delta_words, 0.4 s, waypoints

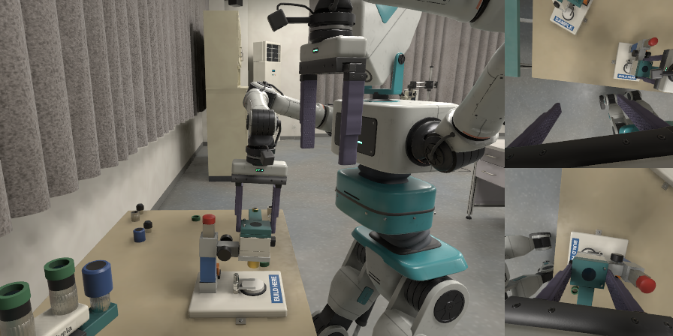R 7 348 814, -6 100 1, -100 -6 -1, 73. L 119 105 566, 0 100 0, -27 0 96, 128. Base. Camera 1284, 0 24 97, 100 0 0

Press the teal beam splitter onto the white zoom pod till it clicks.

R left 2 down 21 away 1 tipaway 1 tipright 1 close 10 L left 2 down 1 near 1 tipaway 0 B500500500
